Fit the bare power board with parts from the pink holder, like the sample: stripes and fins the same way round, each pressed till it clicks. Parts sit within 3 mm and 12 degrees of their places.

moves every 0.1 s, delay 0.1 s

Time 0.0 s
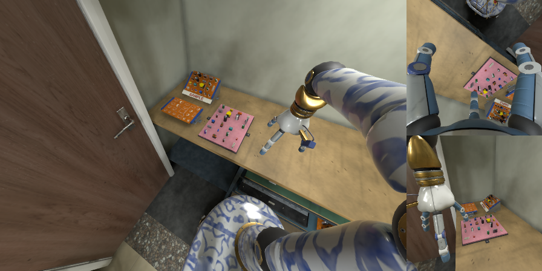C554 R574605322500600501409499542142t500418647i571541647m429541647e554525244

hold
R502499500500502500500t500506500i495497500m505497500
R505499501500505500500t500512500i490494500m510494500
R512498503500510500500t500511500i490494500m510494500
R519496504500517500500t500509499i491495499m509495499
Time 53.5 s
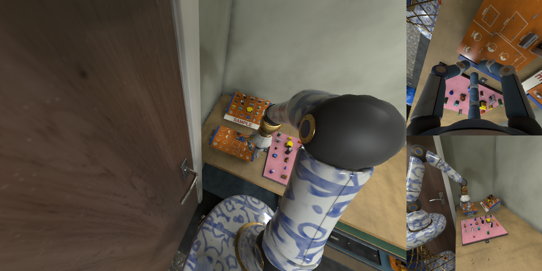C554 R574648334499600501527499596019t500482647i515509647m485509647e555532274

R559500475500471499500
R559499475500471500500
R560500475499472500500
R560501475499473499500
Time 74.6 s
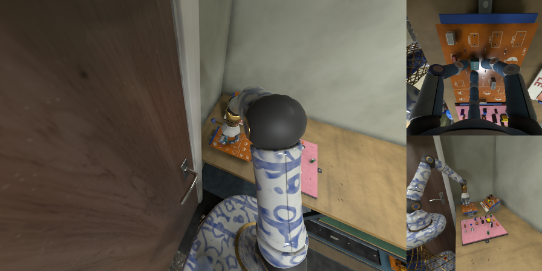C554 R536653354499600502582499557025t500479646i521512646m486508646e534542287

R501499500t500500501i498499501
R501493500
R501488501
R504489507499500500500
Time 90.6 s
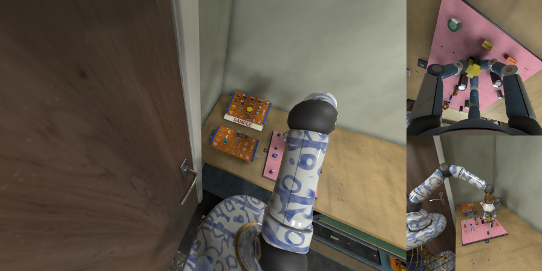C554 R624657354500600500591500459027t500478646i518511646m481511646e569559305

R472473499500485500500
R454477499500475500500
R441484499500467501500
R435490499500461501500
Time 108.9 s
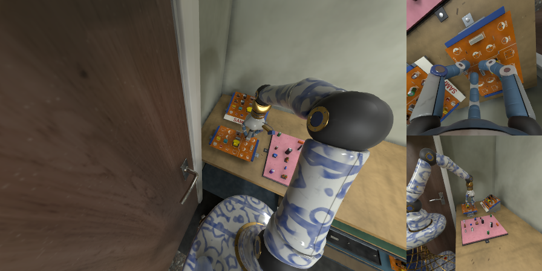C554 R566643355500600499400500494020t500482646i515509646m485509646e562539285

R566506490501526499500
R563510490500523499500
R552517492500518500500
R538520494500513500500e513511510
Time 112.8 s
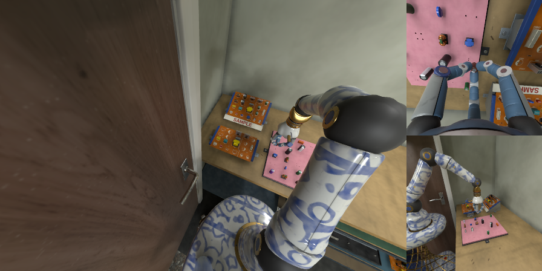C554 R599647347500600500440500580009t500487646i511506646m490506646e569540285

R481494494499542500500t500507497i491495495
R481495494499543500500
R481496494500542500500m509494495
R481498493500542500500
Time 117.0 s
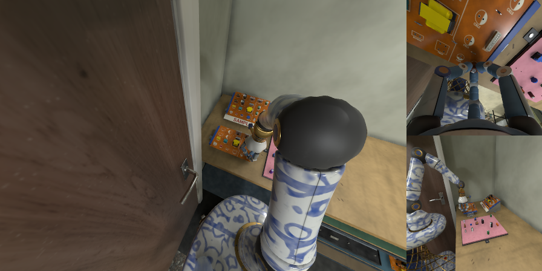C554 R562652333500600500591500459008t500488646i510506645m490505646e541534276

R499498500
hold
R500501500
R500503500
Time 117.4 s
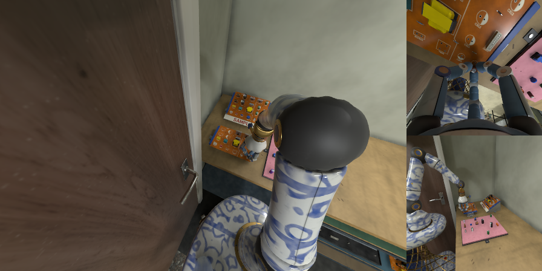C554 R561651333500600500591500459008t500487646i510506646m490505646e541533275

hold
R500502500
hold
hold
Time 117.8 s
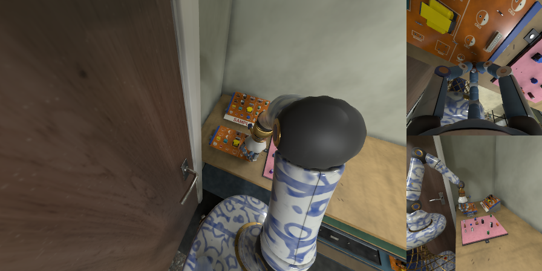C554 R561652333500600500591500459008t500487646i510506646m490505646e541534276

hold
R500501499t500515492i484490490m518490489
R500502500t500525484i472483478m529483477
R500504500t500530478i467480469m535480467
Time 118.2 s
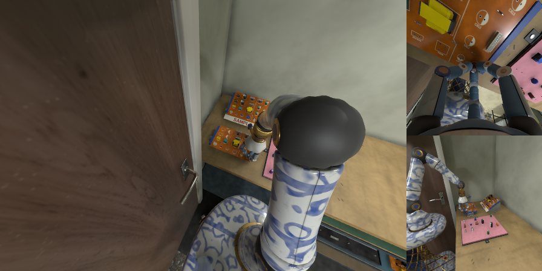C554 R561653333500600500591500459007t500488646i510506645m490505646e541534276

R500506500i467480469
R500507500
R500507500t500528480m534480468
R500507500
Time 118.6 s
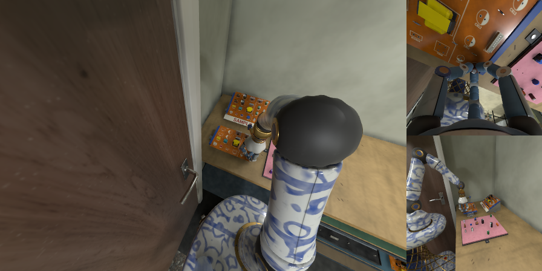C554 R561653333500600500591500459006t500490645i509506645m491505645e541534277

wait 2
R500503500t500515491i481489487m520488486
R500500500t500500499i499500500m501500500
R500500500t500499500i501500500m499500500
Rt500499500i501501500m499501500
Rt500499500
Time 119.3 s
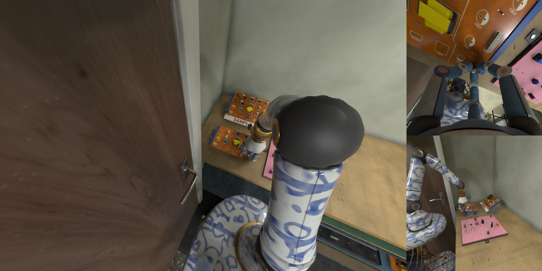C554 R561653333500600500591500459010t500487645i511507646m489506646e541534277

Rm500500499
R500499500t500498499i501500499m499501499
R500494500t500498499i502501499m498501499
R501488499500499500500m498501500
R503477498500496500500t500500501
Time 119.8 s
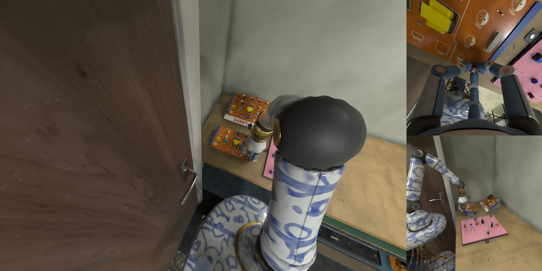C554 R561651333500600500592500460015t500485644i513508644m487507645e542533275

R508468496500492500500t500499501i502501501m497501501
R520468489500486500500t500498502i502501502m497502501
R532475481500480500500t500497501i502501502
R544485474500473500500
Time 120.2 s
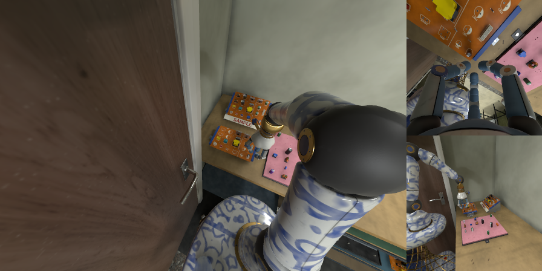C554 R567640329500600501597500474019t500483646i515509646m485509646e546530267

R551494469499467500500i501500500
R555500467499464500500i501500500
R555503468500464500500
R548512472500468500500
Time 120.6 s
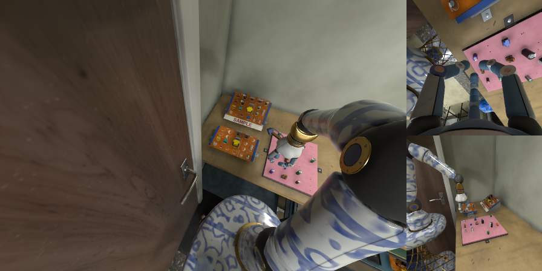C554 R589637317500600500598500521021t500482646i516509646m484509646e553527260

R537523478500473500500
R524532486500480499500t500499500
R513532492500485499500
R505524497
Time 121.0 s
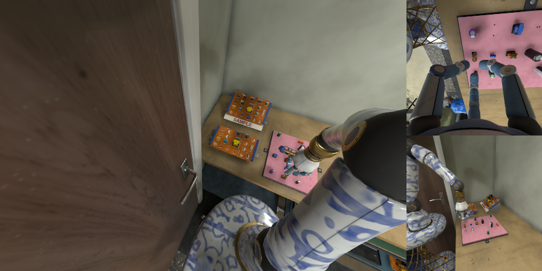C554 R603649308500600500583500555022t500481646i516510646m484509646e559530268

R501515499500497500500e501505515
R500507500e499503508
hold
hold
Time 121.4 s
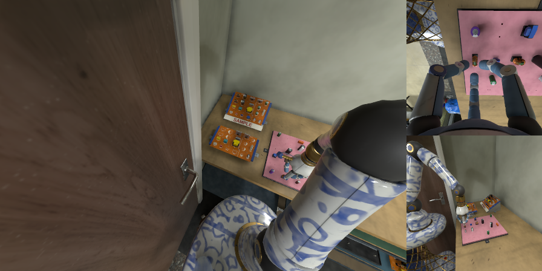C554 R604653308500600500582500558022t500481646i516510646m484509646e560531272

hold
hold
R501504501
R502510501
R502513501
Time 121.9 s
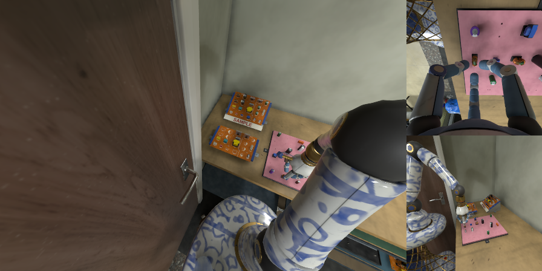C554 R604654308500600500582500558022t500481646i516510646m484509646e560532272

R500513500
R500509500
R500505500
hold
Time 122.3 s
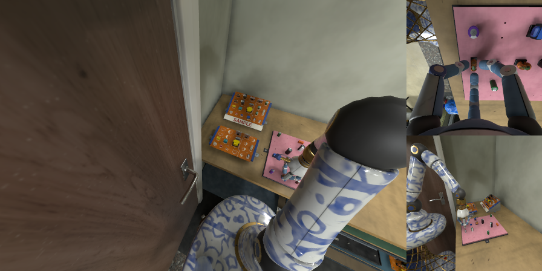C554 R604659308500600500582500557022t500481646i516510646m484509646e562534276

hold
hold
Rt500504500i496498500m503498500
hold
Rt500504500i496498500m504498500
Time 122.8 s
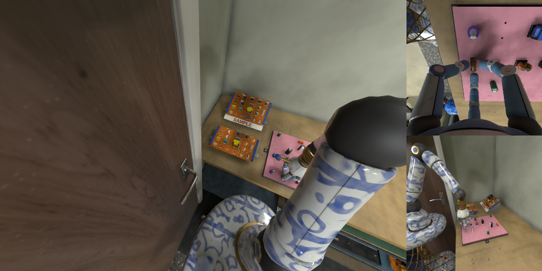C554 R604659308500600500582500558019t500483646i515509647m485509646e562534276

Rt500504500i496497500m504498500
Rt500504500i496497500m504498500
Rt500499500i498499500m504498500
Rt500502499i497498498m503498498
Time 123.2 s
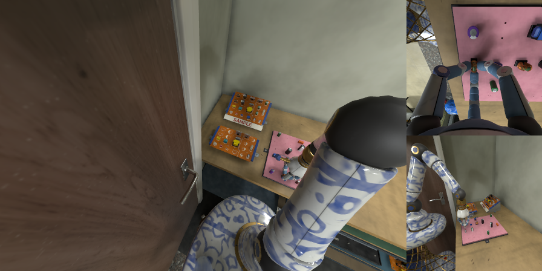C554 R604659308500600500582500557012t500486647i512507647m488507647e562534276

Rt500506497i493496495m506496496
Rt500509496i490494494m508495495
Ri491495495
R500497500m507496496
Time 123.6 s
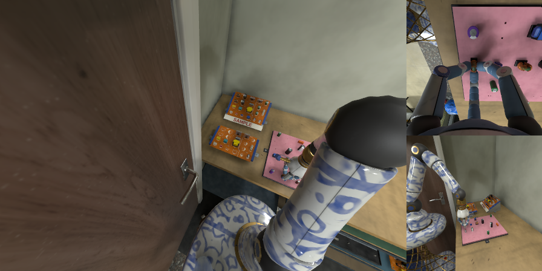C554 R604659308500600500582500557010t500486646i510507646m490506646e562534276

R500492499t500507497i492494496
R498483501
R496473503
R487468511
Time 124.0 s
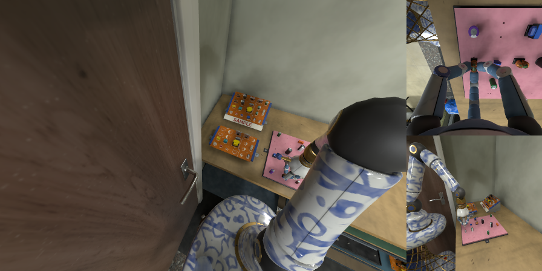C554 R604656309500600500582500558009t500487646i510507646m490506646e561532274

R474468521
R463474530
R456482537
R453490539500500500500i493493495
